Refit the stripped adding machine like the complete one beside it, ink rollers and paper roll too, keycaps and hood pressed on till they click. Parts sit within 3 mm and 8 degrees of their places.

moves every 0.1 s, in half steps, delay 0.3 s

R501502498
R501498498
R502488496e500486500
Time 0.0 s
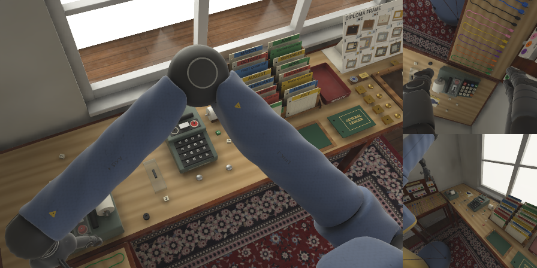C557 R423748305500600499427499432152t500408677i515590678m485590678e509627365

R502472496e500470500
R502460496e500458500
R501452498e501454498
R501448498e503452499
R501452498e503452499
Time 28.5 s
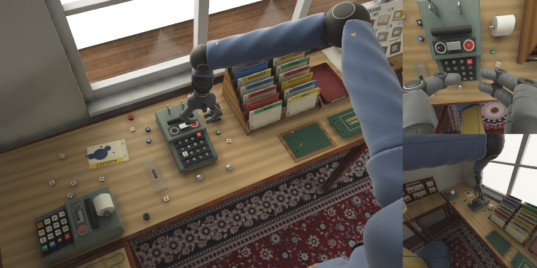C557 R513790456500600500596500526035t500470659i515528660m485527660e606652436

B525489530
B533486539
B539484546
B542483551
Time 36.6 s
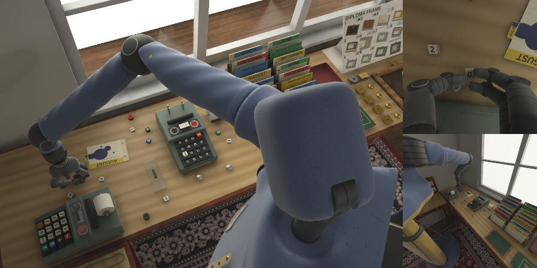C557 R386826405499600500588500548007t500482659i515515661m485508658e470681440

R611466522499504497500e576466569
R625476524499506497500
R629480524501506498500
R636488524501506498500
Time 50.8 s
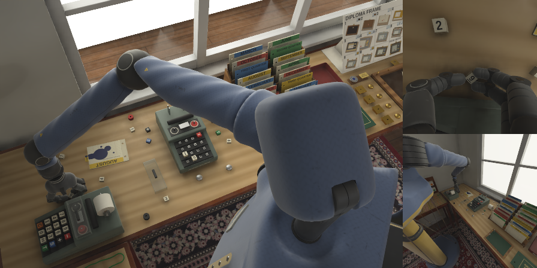C557 R382838391500600500590500543012t500480659i515516661m485513660e464693430

R506450513
R512460527
R516476546
R519494555
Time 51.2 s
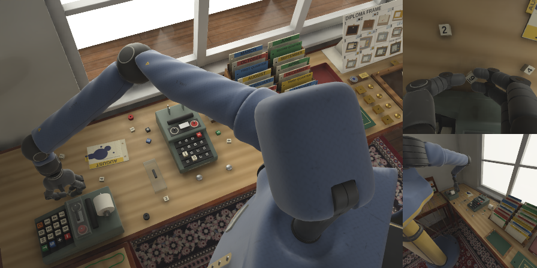C557 R382829392500600500590500543012t500480659i515516661m485513660e466686434

R519520549
R515536537
R510544520
R504542508
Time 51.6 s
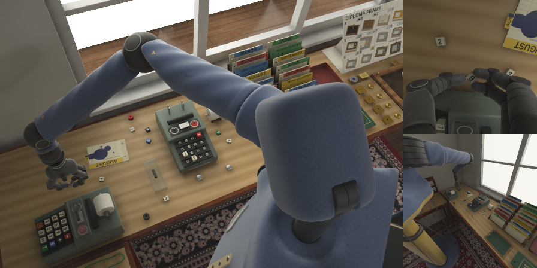C557 R386825402500600500590500543012t500480659i515516661m485513660e471684441

R501534498
R501524498
R501516498
R501514498
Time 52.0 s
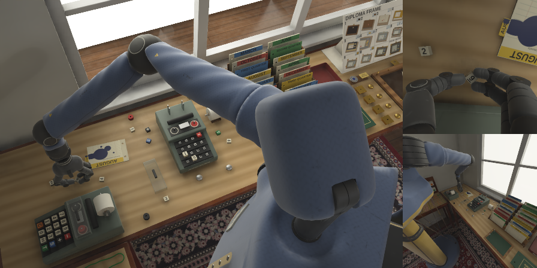C557 R387834406500600499590500543012t500480659i515516661m485513660e471689439

R501510498
R501506498
hold
hold
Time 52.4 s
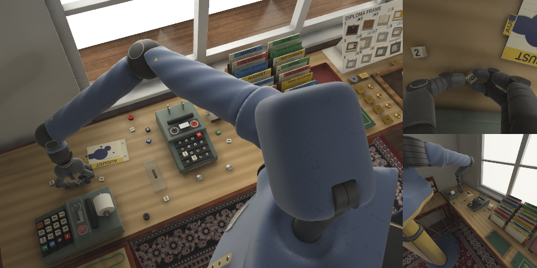C557 R387837407500600500590500544012t500480659i515516661m485513660e471691438

hold
Rt500501500i500498499
Rt500501500i500499500m500499500
Rt500498500i500502500m500502500
Rt500497500i500503500m500503500
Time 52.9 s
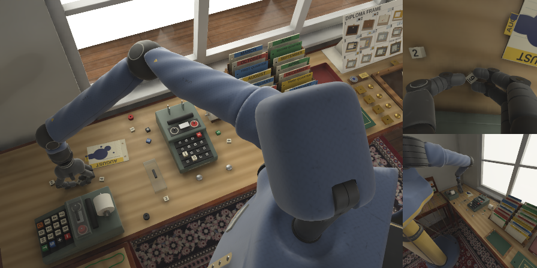C557 R387838407500600500590500544012t500480659i515516661m485513660e471692438

Rt500496500i500504500m500505500
Rt500493500i500509500m500510500
Rt500493499i500510499m500511500
Rt500496499m500509500
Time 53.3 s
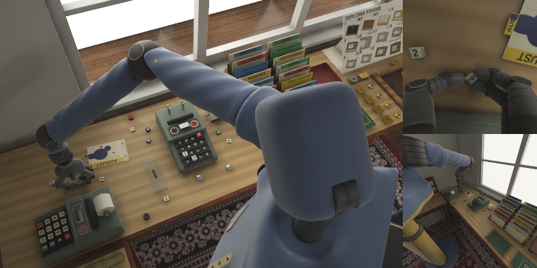C557 R387838407500600500590500544017t500477659i515518661m485515660e471692438

hold
Ri500501500
hold
hold
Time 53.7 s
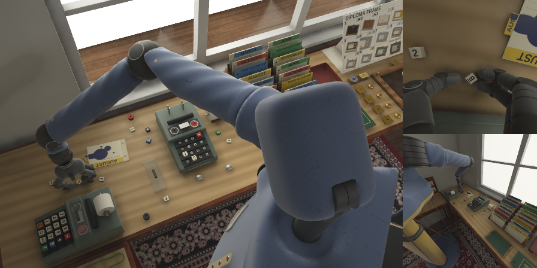C557 R387838407500600500590500543034t500471658i515528660m485527660e471692438

R501494498502502501500
R501482498
R501470498500506500500
R501460496500516500500
R504462495500532500500
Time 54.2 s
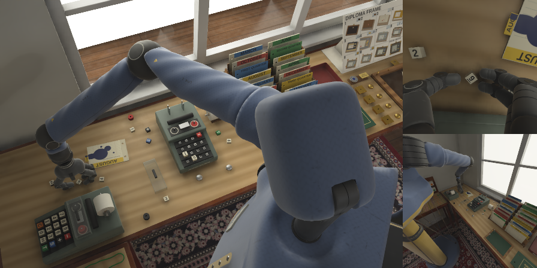C557 R387837407500600500590500543035t500471658i515528660m485528660e472691439

R503474497500550500500
R504488495501566498500
R502498494500578500500e506524500
R502504494500576500500
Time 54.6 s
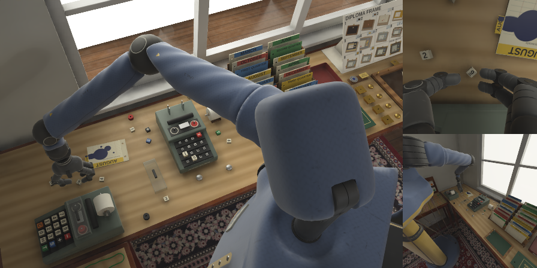C557 R387829406499600500596500527035t500471658i515528660m485528660e474689442

R504510495500564500500
R504510495500544500500
R501506496500526500500
R501504498500514500500
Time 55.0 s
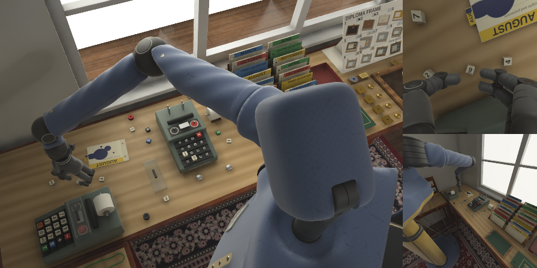C557 R388829406500600500597500474035t500471658i515528660m485528660e476694442

hold
hold
hold
hold
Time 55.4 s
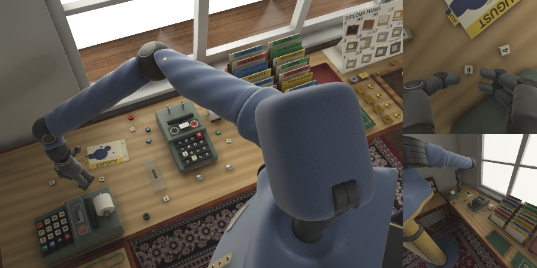C557 R388830406500600500590500457035t500471658i515528660m485528660e477697442

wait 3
R501514496500502500500t500506500i500495500m500495500
R501526496500504500500
R501530498i500495500m500495500
R499524497502502501500t500502500i500495500m500495500
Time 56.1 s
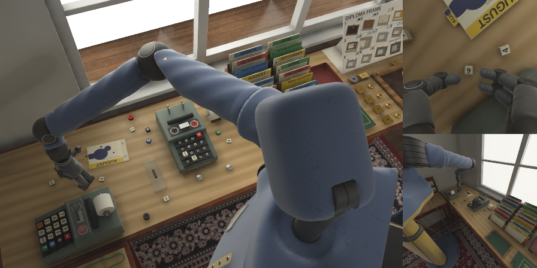C557 R388831406500600500590500456032t500472658i515527660m485527660e477697442

R501516496t500502500i500495500m500495500
Rt500502500i500495500m500495500
Rt500503500i500495500m500495500
Rt500504500i500495500m500495500
